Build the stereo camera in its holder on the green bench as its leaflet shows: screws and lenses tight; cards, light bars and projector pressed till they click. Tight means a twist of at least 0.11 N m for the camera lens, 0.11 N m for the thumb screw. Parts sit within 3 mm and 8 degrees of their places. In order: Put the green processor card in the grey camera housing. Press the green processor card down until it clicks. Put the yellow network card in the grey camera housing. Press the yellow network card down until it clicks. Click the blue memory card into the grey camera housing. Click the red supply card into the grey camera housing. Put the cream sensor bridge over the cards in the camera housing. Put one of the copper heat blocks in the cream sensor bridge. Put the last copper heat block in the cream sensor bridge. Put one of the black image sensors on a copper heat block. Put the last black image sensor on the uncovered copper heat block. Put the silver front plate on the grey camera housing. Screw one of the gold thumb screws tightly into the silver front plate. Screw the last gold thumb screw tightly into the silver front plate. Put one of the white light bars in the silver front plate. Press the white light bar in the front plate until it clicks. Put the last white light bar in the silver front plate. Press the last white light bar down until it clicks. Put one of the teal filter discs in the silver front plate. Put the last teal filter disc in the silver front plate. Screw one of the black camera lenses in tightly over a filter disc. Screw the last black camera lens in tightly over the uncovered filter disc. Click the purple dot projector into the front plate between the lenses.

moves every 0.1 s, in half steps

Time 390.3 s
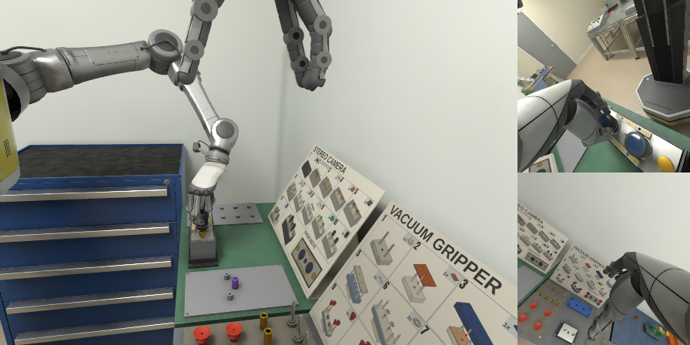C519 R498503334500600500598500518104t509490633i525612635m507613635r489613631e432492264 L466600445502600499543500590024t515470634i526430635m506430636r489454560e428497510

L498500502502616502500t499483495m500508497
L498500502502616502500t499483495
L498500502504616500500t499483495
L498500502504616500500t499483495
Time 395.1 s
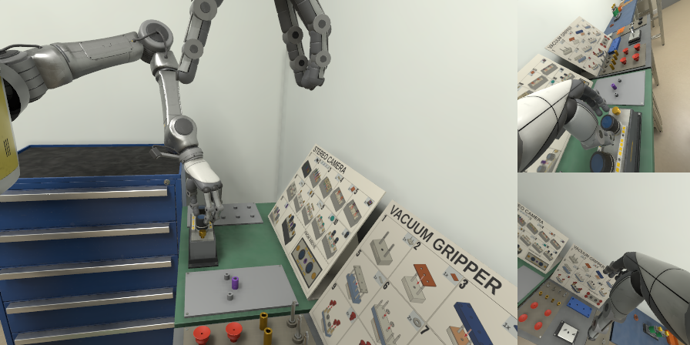C519 R497502334500600500598500518104t509490633i525612635m507613635r489613631e432492264 L466599445499600499418500557040t514477634i526421635m506421636r489456571e417489519

L496498500502384498500e520552499
L492502502502384500500
L492504502502384500500e564542446
L494502500504386500500e575524419
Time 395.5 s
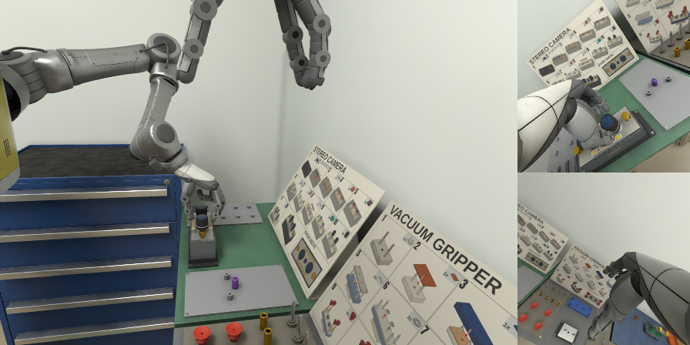C519 R497502334500600500598500518104t509490633i525612635m507613635r489613631e432492264 L466599446500600498403499476040t514477634i526421635m506421636r489456571e424498515

L496502496504388500500e573522413
L496500496504406500500
L496500498504430500500t500498500i500502500m501502500e540512443
L496500500504462500500t501495500i500505500m501505500
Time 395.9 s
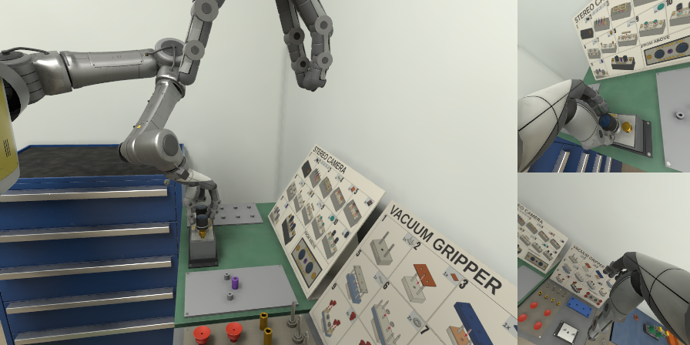C519 R498503334500600500598500518104t509490633i525612635m507613635r489613631e432492264 L466600445500600498432499426039t514477634i526422635m507421635r489456571e435502501

L496498502m500505500
L496498502502498500500t501496500i500505500m500506500
Lt501496500i500505500m500506500
Lt500501500i500505500m500505500
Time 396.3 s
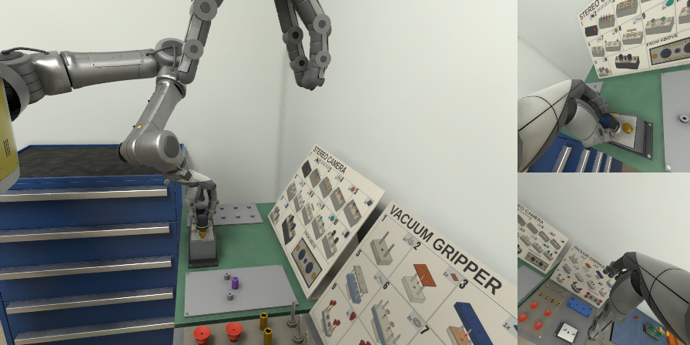C519 R497502334500600500598500518104t509490633i525612635m507613635r489613631e432492264 L466600445500600499437500422027t515472634i526429636m507429636r489456571e436502499

L498498500i500501500
Lt501493498i499503499m500503498r500500499
Lt501486497i499506498m500506497r500500497
Lt501484497i499507498m500507497
L498498500500504500500t501486497r500500497
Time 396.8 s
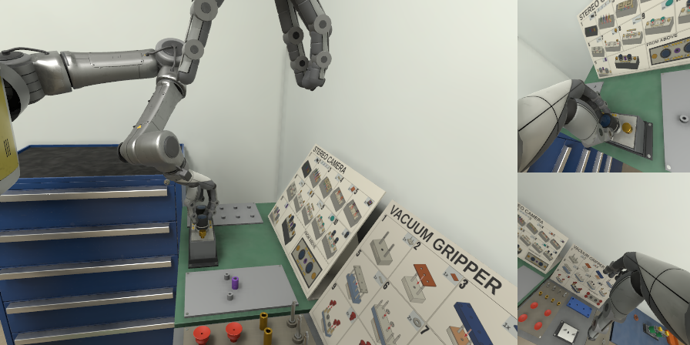C519 R498502334500600500598500518104t509490633i525612635m507613635r489613631e432492264 L466600445500600500437500423025t515471634i526430635m507430635r489456569e436502499

L498498500500526500500t501486496i499508498m499508497r500500497
L498498502500552498500t501486496r500500497
L498498502500582498500t501485496r500500497e462486553
L498498502500604500500t501484496m500509497r500499497
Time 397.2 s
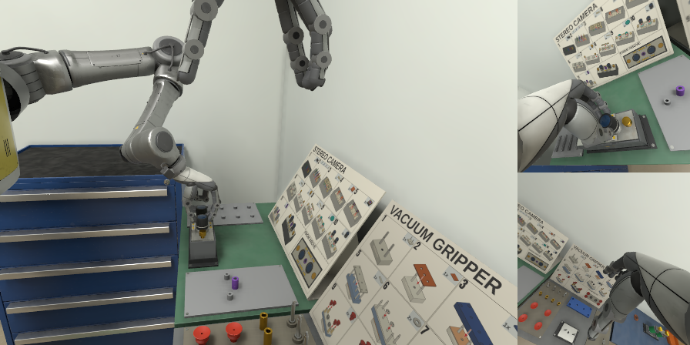C519 R498502334500600500598500518104t509490633i525612635m507613635r489613631e432492264 L466600445500600500409500459024t515471634i526430635m506430635r489456564e432501506

L498498502498614500500t501484496m500508497r500499497e431482579
L496498502498616498500t501484496i498508498r500499497
L496498502498618498500t501484496r500499498
L496498502498616500500t501484496
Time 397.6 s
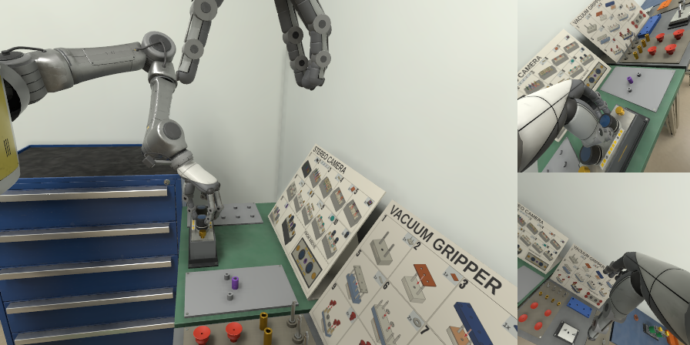C519 R497502334500600500598500518104t509490633i525612635m507613635r489613631e432492264 L466600445500600501405500531024t515471634i526430635m506430635r489455561e418497521

L498498502498616500500t500484496r500498499
L498496502498616500500t500484496
L498496502498616500500t500484496
L498498502498614500500t500484496e544492454
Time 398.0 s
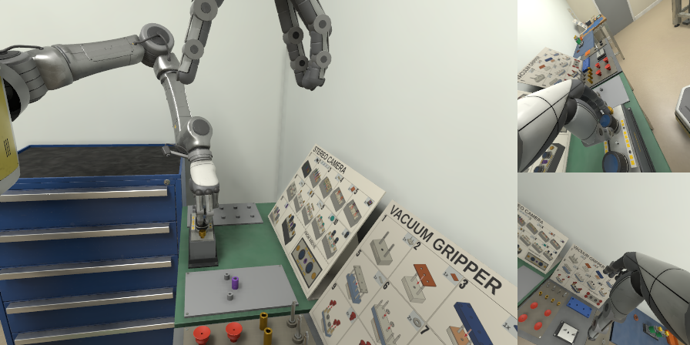C519 R498502334500600500598500518104t509490633i525612635m507613635r489613631e432492264 L466600445501600500461500592024t515470634i525430636m506430635r489453560e417491520

L500496500498614502500t500484496e552516452
L498496500500616502500t500484496e554544456
L498498502502616502500t500484496
L498498502502614502500t500484496
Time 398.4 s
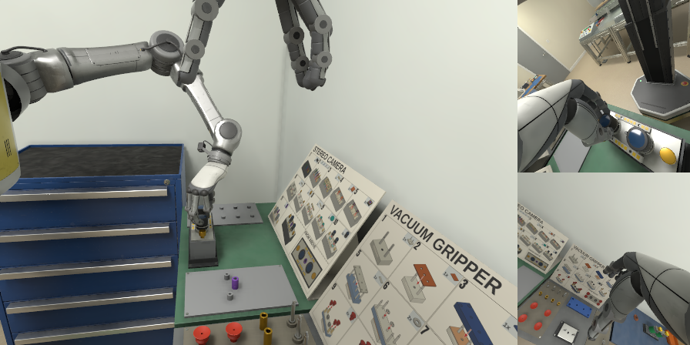C519 R498502334500600500598500518104t509490633i525612635m507613635r489613631e432492264 L466600446501600499544500590024t515470634i525430636m506430635r489453560e428497510

L498498500502614500500t499485496
L498498500502616500500t499485496
L498498500504616500500t499485496
L498498500504616500500t499484495
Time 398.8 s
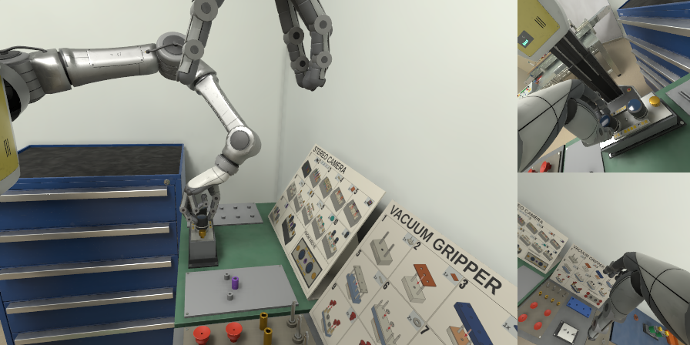C519 R498503334500600500598500518104t509490633i525612635m507613635r489613631e432492264 L466600446501600499596499527024t515470634i525430636m506430635r489453560e439499493

L498498500504614500500t499484495e535486409
L498498500502614500500t499484495
L498498500502616500500t499484495
L498498500502614500500t498484495e512468432
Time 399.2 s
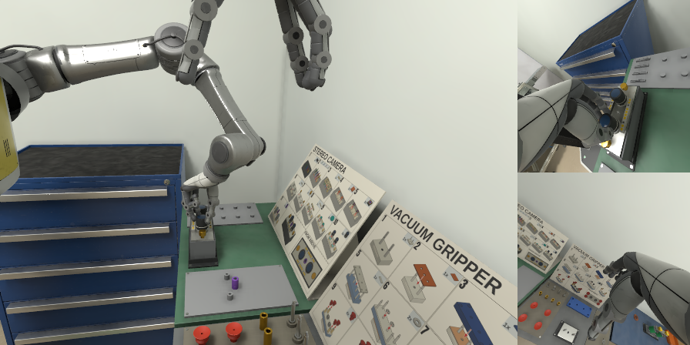C519 R498503334500600500598500518104t509490633i525612635m507613635r489613631e432492264 L466600445500600499584499445024t515471634i525430635m506430635r489453560e444494477

L498498500504614498500t498484495
L498496500502612498500t498484496
L498496500502594498500t498484496m500507498
L498498500502570500500t498484496
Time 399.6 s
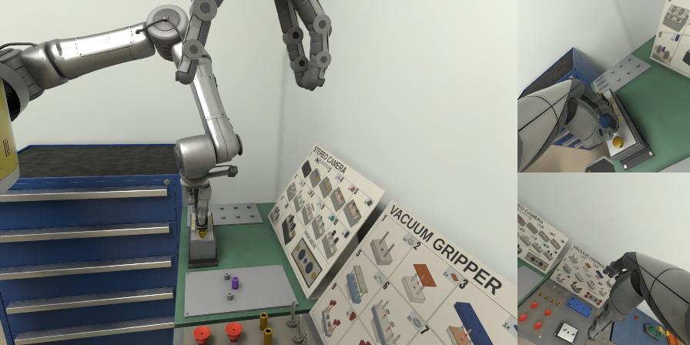C519 R497502334500600500598500518104t509490633i525612635m507613635r489613631e432492264 L466600445500600499520499402024t515471634i525430635m506430635r489453560e444486468

L498498500500538500500t498484496
Lt498484495
Lt498484495
Lt497484495
Lt498488497i499506498m500506498
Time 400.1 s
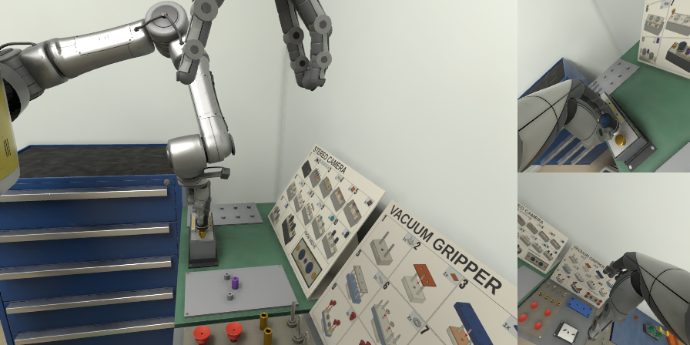C519 R498502334500600500598500518104t509490633i525612635m507613635r489613631e432492264 L466600445500600500503500400025t515471634i525430635m506430636r489453560e443484467

Lt499496499i500502499m500502499
Lt500501500i500499500m500499500
hold
Lt500501500
Lt500501500i500499500m500499500
Lt500503500i500497500m500497500
Lt499506500i500492500m500492500r500502503
Lt499504500i500494499r500503507
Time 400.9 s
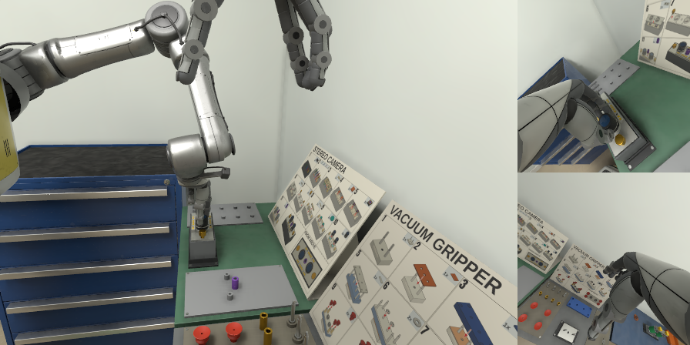C519 R498503334500600500598500518104t509490633i525612635m507613635r489613631e432492264 L466600445500600499503499400032t515474634i526426636m506426636r489453560e443484467

Li500497500m501496500r500503507
L496498502500496500500r500501506
L496496502500476500500r500500504
L498496502500448500500r500500503e506520504
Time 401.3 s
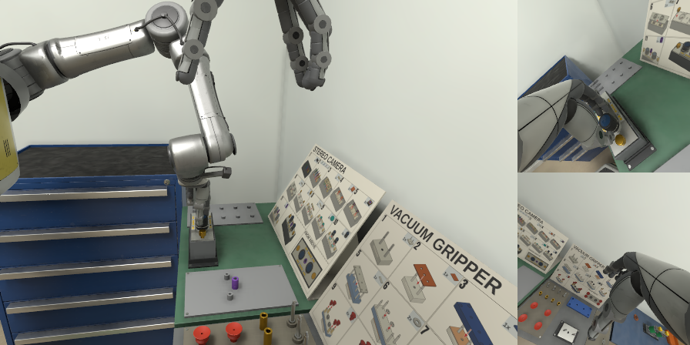C519 R497502334500600500598500518104t509490633i525612635m507613635r489613631e432492264 L466600445500600500510500401040t514477634i526421636m507421636r489456569e443484468

L498496502500418500500
L498496502500396500500
L498496504498386500500
L498498504498386500500
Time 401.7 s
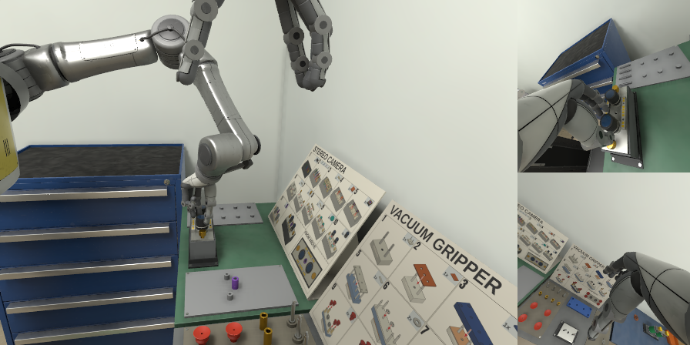C519 R498503334500600500598500518104t509490633i525612635m507613635r489613631e432492264 L466599445501600500573500431040t514477634i526421636m507421636r489456571e444492474

L498498504498386500500e492540558
L498498502498384500500
L498498502498384500500
L496500502498384500500e467518583
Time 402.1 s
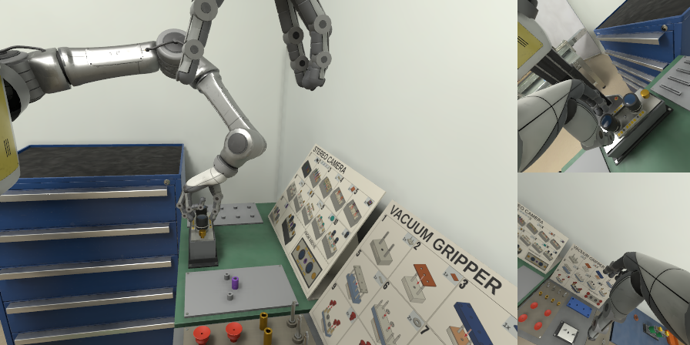C519 R498502334500600500598500518104t509490633i525612635m507613635r489613631e432492264 L466599445501600501600500498040t514477634i526421636m507421636r489456571e441498488

L496500504496384500500
L496498504496384498500
L496498504498384498500e443498588
L496498502498384500500
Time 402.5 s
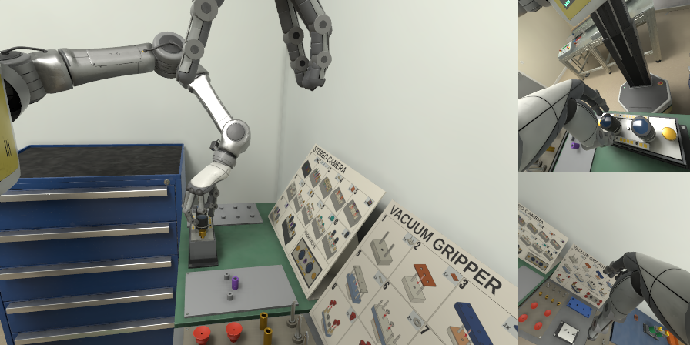C519 R498502334500600500598500518104t509490633i525612635m507613635r489613631e432492264 L466599446500600501559499581040t514477634i526421636m507421636r489456571e431497506

L496498502496384498500
L496498502496386498500
L496498502498386498500
L496498500498384498500
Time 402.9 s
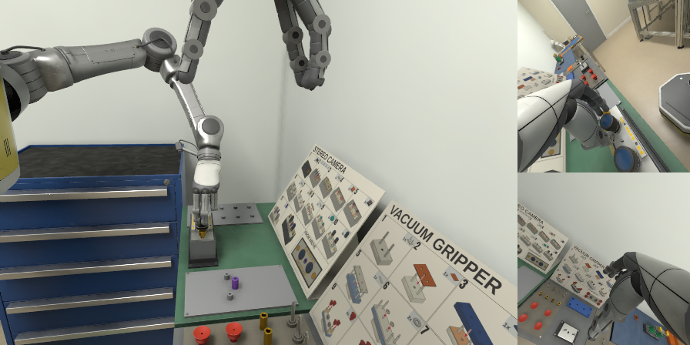C519 R497502334500600500598500518104t509490633i525612635m507613635r489613631e432492264 L466599446499600500479499598040t514477634i526421636m507421636r489456571e419494519

L496496498498384498500
L496496498498384498500e498490498
L498496498500384496500e506524504
L494500502502384498500
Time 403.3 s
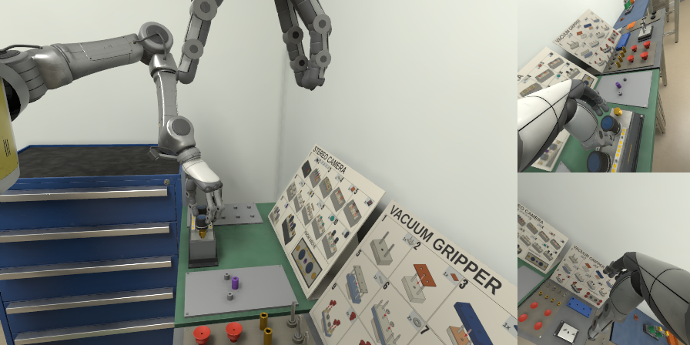C519 R497502334500600500598500518104t509490633i525612635m507613635r489613631e432492264 L467599445500600498412501548040t514477634i526421636m507421636r489456571e417492520

L492502502502386500500
L494502500502386500500e568532435
L496502498504384500500
L496502498504388500500e573520411
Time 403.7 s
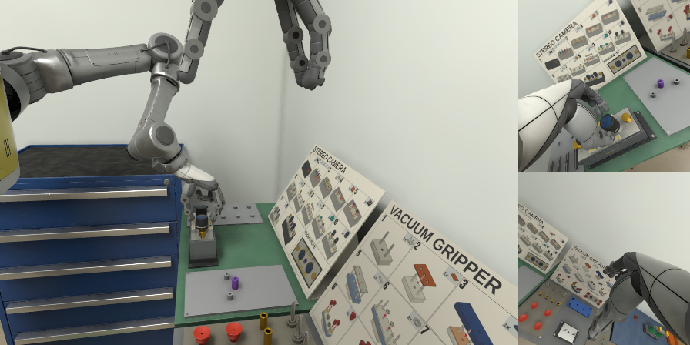C519 R498502334500600500598500518104t509490633i525612635m507613635r489613631e432492264 L466600446500600497406499466040t514477634i526421636m507421636r489456571e428499511

L494502498504406500500
L494500498504430500500t500499501i500502500m500503500
L494498500504462500500t501496501i500506500m500506500
L496498500504486500500t501495500m500506500
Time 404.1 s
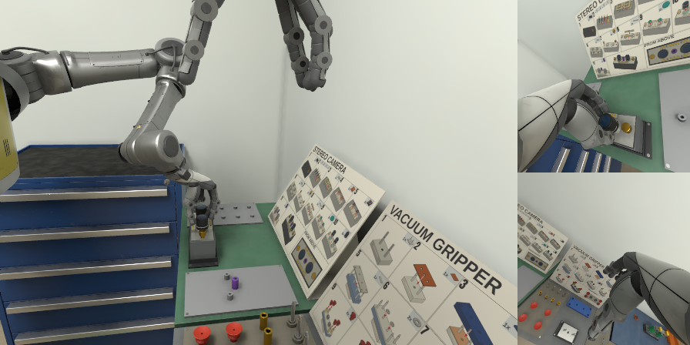C519 R498503334500600500598500518104t509490633i525612635m507613635r489613631e432492264 L466600445501600499436499423036t514476635i526424636m507424636r489456571e436502500

Lt501494500i500506500m500506500
L498498500t501494500i500506500m500506500
Li500506500m500506500
Lt500496499i499503499m500503499
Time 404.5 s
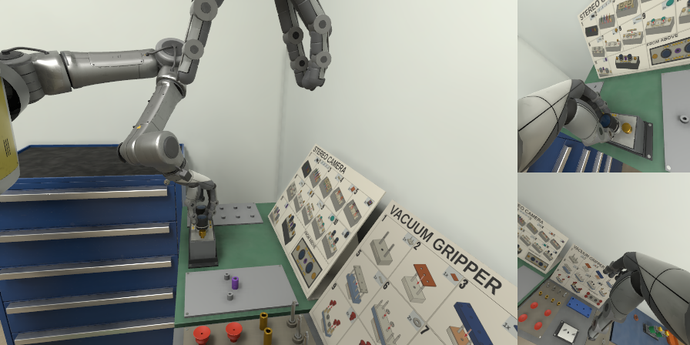C519 R498502334500600500598500518104t509490633i525612635m507613635r489613631e432492264 L466600445500600500437500422026t515472635i526429636m507429636r489456571e436502499

Lt501489497i499505498m499505497r500500498
Lt502483495i499508497m499508496r500500497
Lt501482495r500500497
L498498502500504500500t501482495i499510498m500510497r500500497
L498498502500526500500t501482495i498510497r500500497e491492514
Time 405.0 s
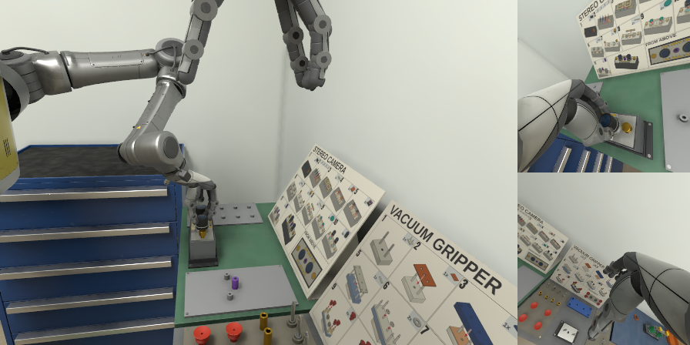C519 R498502334500600500598500518104t509490633i525612635m507613635r489613631e432492264 L466600445500600500434500425024t515470634i526430636m507430636r489456567e436502499

L498498502500554500500t501482495r500500497
L498498502498582500500t501482495r500499497e460488553
L498498502498602498500t501482495r500499497
L498498502498614498500t501482495r500499497e431480583
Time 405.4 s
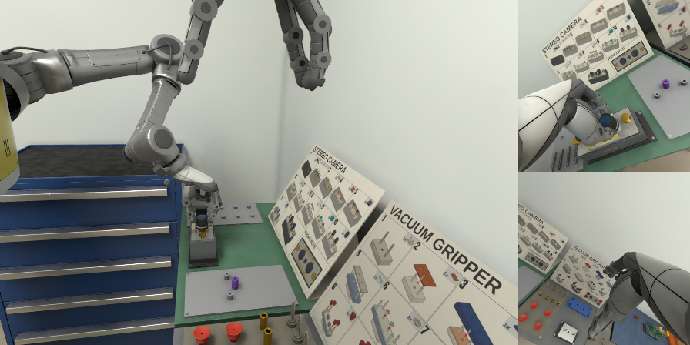C519 R497502334500600500598500518104t509490633i525612635m507613635r489613631e432492264 L466600445500600500402500478024t515470634i525430635m507431636r489455563e429500510

L496498502498616500500t501482495i499509498
L496498502500616500500t501482495r500499498e430496569
L498498502498616498500t501482495
L498498502496616498500t501482495r500499499
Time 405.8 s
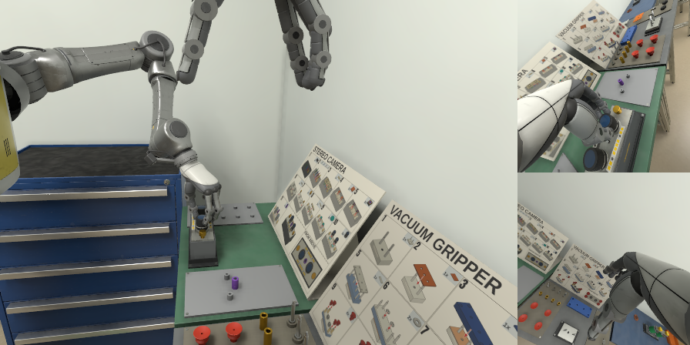C519 R498502334500600500598500518104t509490633i525612635m507613635r489613631e432492264 L466600445500600501414500550024t515471634i526430636m507431636r489454561e416496523

L498496502496616500500t501482495
L498496502498616500500t501482495e529476465
L498498502500616500500t501482495
L498496500500616502500t501482495e554514450
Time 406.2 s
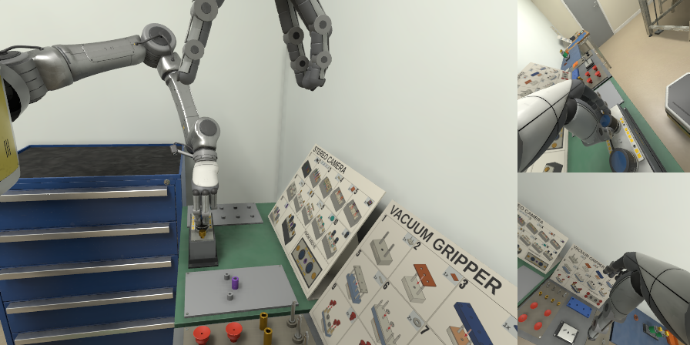C519 R498503334500600500598500518104t509490633i525612635m507613635r489613631e432492264 L466600445502600500481501598024t515470634i526430636m507430636r489454560e419492518

L498496500500614502500t501482495m500509496e558532448
L498498502502616502500t501482495e560544444
L498498502502616502500t501482495
L498498502502614502500t501482495
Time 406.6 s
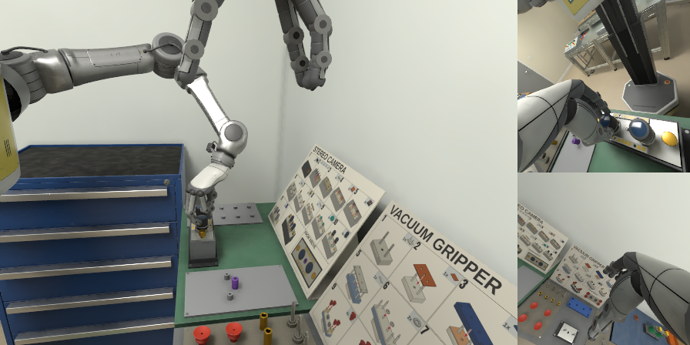C519 R498502334500600500598500518104t509490633i525612635m507613635r489613631e432492264 L466600446501600499562500579024t515470634i526430636m507430636r489454560e431498507

L498498500502614500500t501482495
L498498500504614500500t501482495
L498498502504616500500t500482495
L498498500502616500500t500482495e535484409
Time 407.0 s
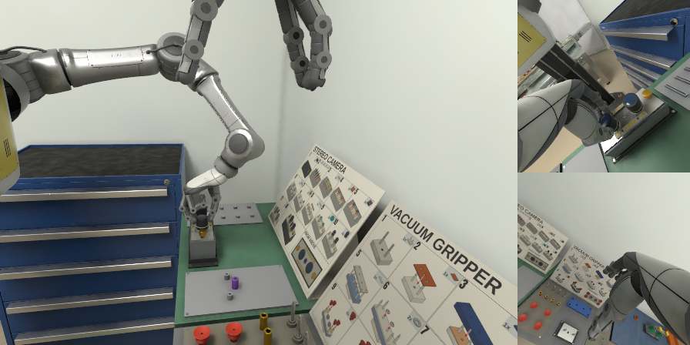C519 R498503334500600500598500518104t509490633i525612635m507613635r489613631e432492264 L466600445501600499600499506024t515470634i526430636m507430636r489454560e441499489

L498498500502614500500t500482495
L498498502504614498500t500482495
L498498502502614498500t500482495
L498498502502614498500t500482495e504460444
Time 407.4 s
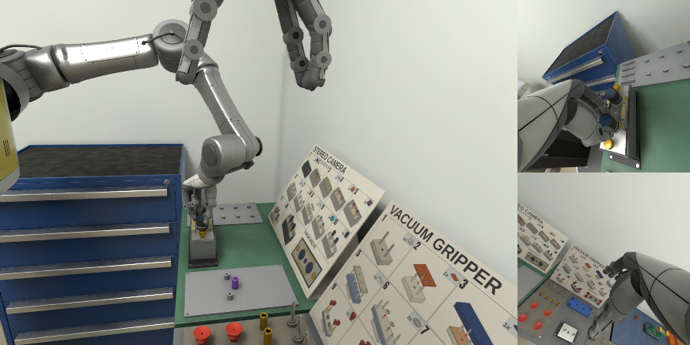C519 R497502334500600500598500518104t509490633i525612635m507613635r489613631e432492264 L466600445500600499562499422024t515471634i526430636m507430636r489454560e444493475

L498498502502612500500t500482495
L498498500502594500500t500482495
L498496500502570498500t500482495
L498498500500538498500t500482495
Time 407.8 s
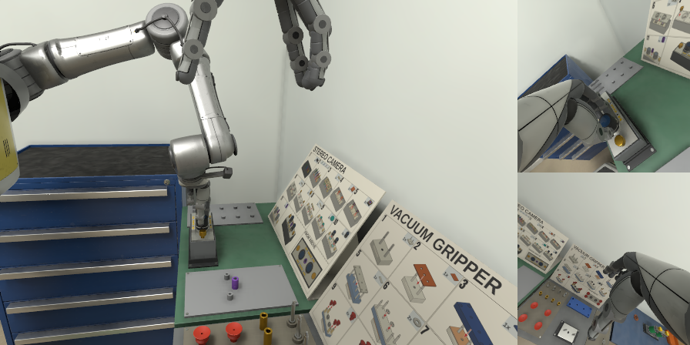C519 R497502334500600500598500518104t509490633i525612635m507613635r489613631e432492264 L466600445501600500504500400024t515471634i526430636m507431636r489454560e443485468

Lt500482495
Lt500482495
Lt500482495
Lt500486497i499507498m500506498
Lt500495499i500502499m500502499
Lt500501500i500499500m500500499
Lm500499500
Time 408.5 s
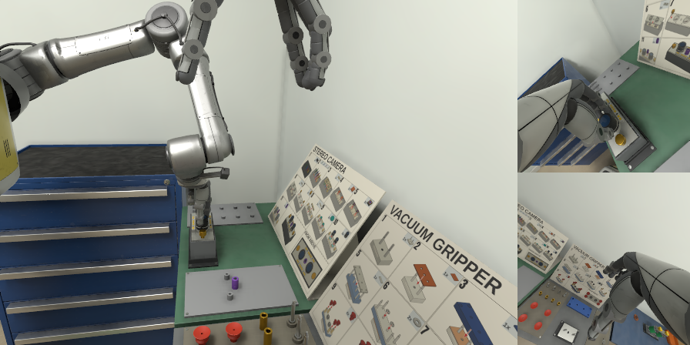C519 R497502334500600500598500518104t509490633i525612635m507613635r489613631e432492264 L466600445501600500503500400027t515472634i526429636m507429636r489454560e443484468

L498498502t500501500
Lt500501500i500499500
Lt500503500i500497500m500498500
Lt499506499i500493499m500493499r500501503
Lt499505500m500491499r500502506
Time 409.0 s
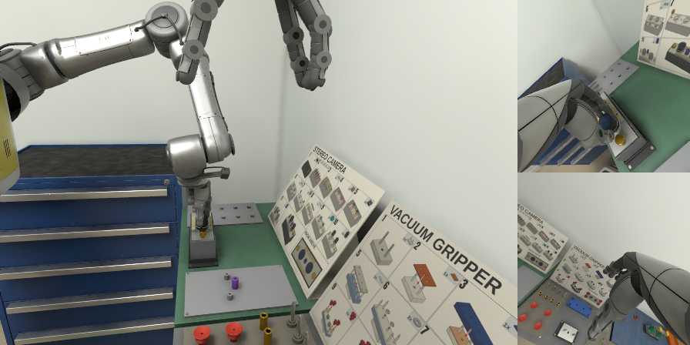C519 R498503334500600500598500518104t509490633i525612635m507613635r489613631e432492264 L466600445501600499503499400036t514476634i526424635m507424635r489455562e443484468

Lt500502500m500495500r500503507
L496498502500496500500m500499500r500501506
L496498502500474500500r500500505
L498496502500448500500
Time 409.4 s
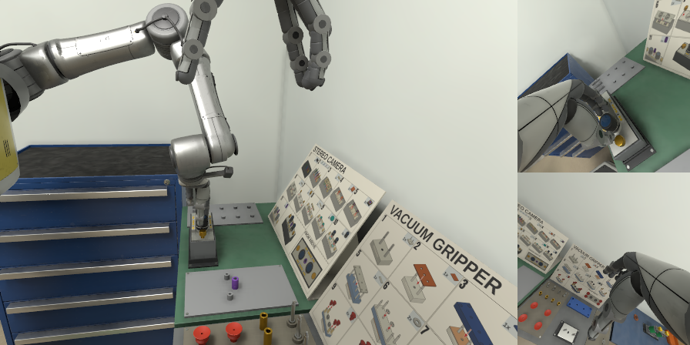C519 R497502334500600500598500518104t509490633i525612635m507613635r489613631e432492264 L466600445501600500516500401040t514477634i526421635m507421635r489456570e443485468

L500496502500418500500r500500502e509536514
L498496502498396500500
L498498502498386500500
L498498502498386500500
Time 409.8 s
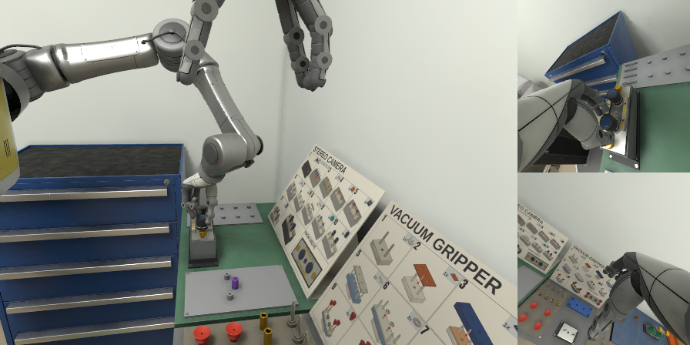C519 R498503334500600500598500518104t509490633i525612635m507613635r489613631e432492264 L466599445501600500572499431040t514477634i526421635m507421635r489456571e444492474

L496498504498386502500e490536558
L496498502498384500500
L498498502498384500500
L498500502496384500500
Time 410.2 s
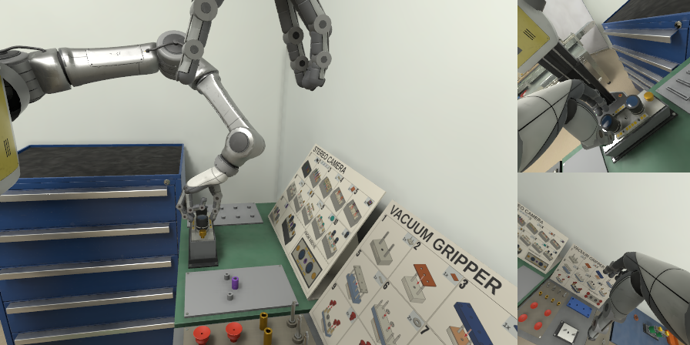C519 R498502334500600500598500518104t509490633i525612635m507613635r489613631e432492264 L466599445500600501598500519040t514477634i526421635m507421635r489456571e441498488

L496500504496384500500e457512590
L496498504498384498500
L496498502498384498500
L496498502496384498500
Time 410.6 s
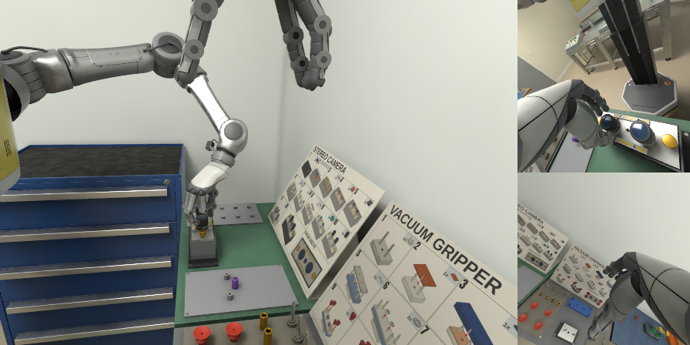C519 R498502334500600500598500518104t509490633i525612635m507613635r489613631e432492264 L466599445500600501550499586040t514477634i526421635m507421635r489456571e431498507

L496498502496384498500
L496498502498384500500
L496498500498386498500
L496498500498384498500
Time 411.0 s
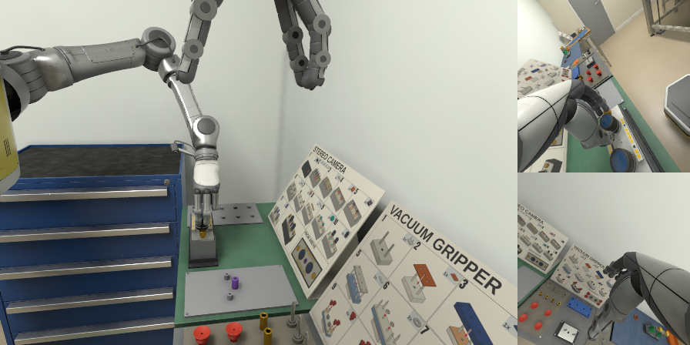C519 R497502334500600500598500518104t509490633i525612635m507613635r489613631e432492264 L466600446499600501469499595040t514477634i526421635m507421635r489456571e419494519

L496496498498384498500
L496496498498384496500e500486496
L498496498500384496500e506526504
L496500502502386498500e516560505
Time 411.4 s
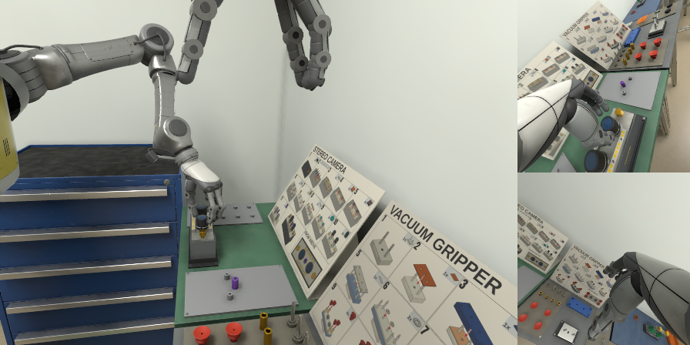C519 R497503334500600500598500518104t509490633i525612635m507613635r489613631e432492264 L466599445500600499408500538040t514477634i526421635m507421635r489456571e417492520

L492504504502386500500
L492502500502384500500e566542442
L494502498502384500500e577528417
L496502496504388500500
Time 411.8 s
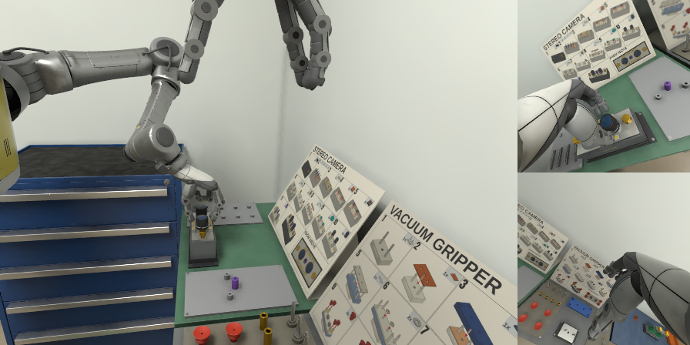C519 R498502334500600500598500518104t509490633i525612635m507613635r489613631e432492264 L466600446500600497410499456040t514477634i526421635m507421635r489456571e427501512

L496500496506406500500e559518424
L494500498506430500500t500498500i499501500m500501500
L496498500504462500500t501495500i499504500m500505500
Lt501495500
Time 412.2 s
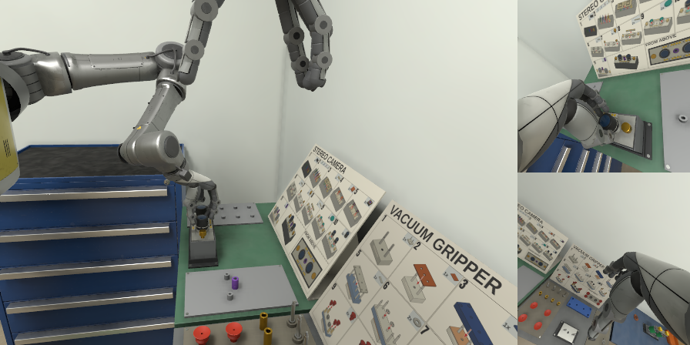C519 R498503334500600500598500518104t509490633i525612635m507613635r489613631e432492264 L466600445500600499436499423036t514475634i525423635m507423635r489456571e436505501

L496498502502498500500t501495500i500504500m500505500
Lt501496500i500504500m500505500
Lt500501500m500505500
Li500504500m500505500
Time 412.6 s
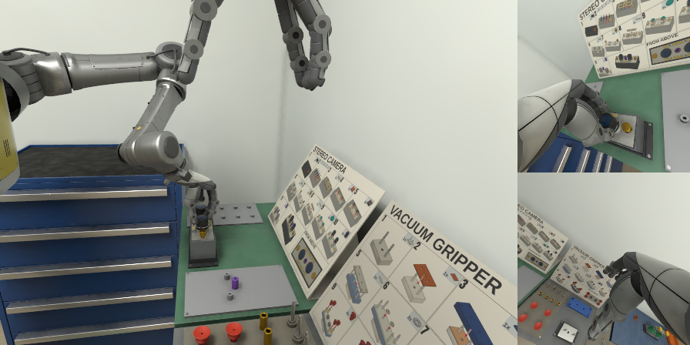C519 R497502334500600500598500518104t509490633i525612635m507613635r489613631e432492264 L466600445500600500437500422027t515472634i525427635m507428635r489456571e436505500

Lt500498499i500499500m500501499
Lt501487497i500504499m500505498r500500499
Lt502477494i499509498m499509496r500500497
L498498500500506500500t503472490i498513496m499514494
L500498502500528500500t502476492i498510497m499512495r500500497
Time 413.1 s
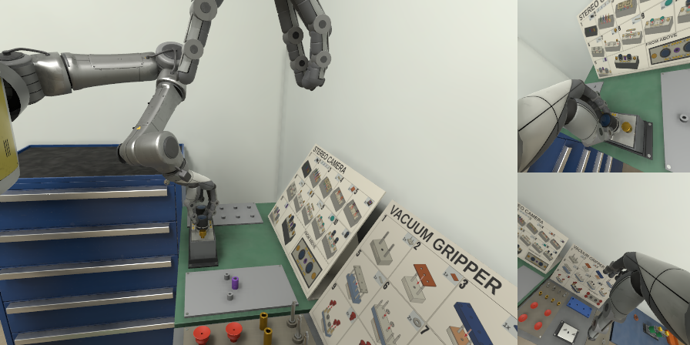C519 R497502334500600500598500518104t509490633i525612635m507613635r489613631e432492264 L465600445500600500437500423024t515469634i526429635m507429635r489456569e436505500

L500498502500554500500t501482495i499509498m500510497r500500497e477490533
L498498502498584498500t501479493i499510497m500511496r500500497
L498498502498608498500t502475492i499511497m500512495r500500497e439480576
L498498502498618498500t502472490i499512496m500513494r500499497
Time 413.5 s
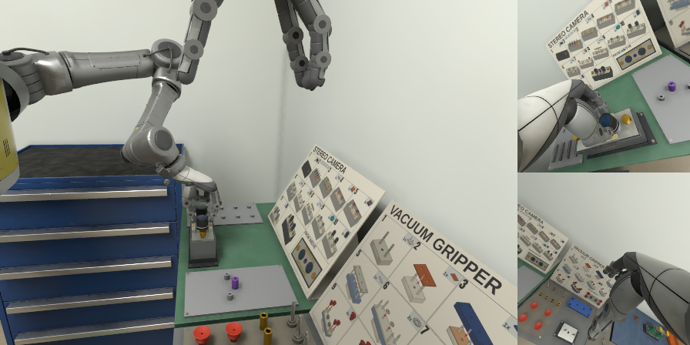C519 R497502334500600500598500518104t509490633i525612635m507613635r489613631e432492264 L466600445500600500405500470023t515469634i525429635m506430635r489456565e428502511

L498498502500620498500t502472490r500499497e429476571
L498498500500620498500t502472491m500513495r500499497
L498498500498620500500t502473491
L498498500498620500500t502472490r500499498
